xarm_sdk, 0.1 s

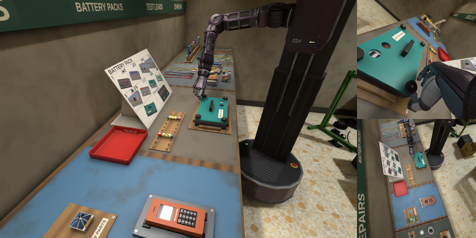R 455 -337 843, 0 -1 -100, 95 30 -1, 17, tips 12 18 90, 14 60 91, 5 36 62, -8 34 55, -18 33 50. Base. Camera 1176 150 1266, -62 -57 -54, -67 74 -1
arm.set_servo_cartesian([454.7, -336.8, 843.2, -179.7, 0.5, 107.7])
arm.set_gripper_position(183)
arm.move_thumb(11.8, 18.2, 90.3)
arm.move_index(14.0, 59.8, 91.3)
arm.move_middle(5.4, 36.3, 62.1)
arm.move_ring(-8.3, 34.0, 55.2)
arm.move_little(-18.0, 32.6, 50.2)
base.move(0.0, 0.0, 0.0)

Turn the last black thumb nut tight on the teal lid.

arm.set_servo_cartesian([451.2, -304.1, 844.6, -180.0, 0.3, 107.8])
arm.set_gripper_position(178)
arm.move_thumb(14.7, 19.0, 90.6)
arm.move_index(13.9, 59.5, 91.3)
arm.move_middle(5.4, 36.3, 62.2)
arm.move_ring(-8.4, 34.3, 55.6)
arm.move_little(-17.8, 32.7, 50.1)
base.move(-0.1, -0.3, -0.1)
